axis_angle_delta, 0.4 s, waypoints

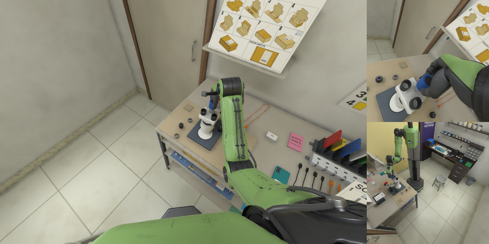R 590 -205 294, 2 0 -100, 99 -17 2, 32, tips 15 23 124, 23 70 125, 6 70 125, -10 42 56. Base. Camera 122 -8 822, 57 -6 -82, -11 -99 0

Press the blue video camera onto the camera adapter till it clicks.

position: 0.0 0.0 -1.1; rotation: 0.02 1.00 0.05 0.1; gripper: 1.7; thumb: 0.3 3.4 -1.2; index: -0.2 -1.8 -0.6; middle: 0.0 -1.7 -0.6; ring: 0.0 0.0 0.1
base: 0.0 0.0 0.0
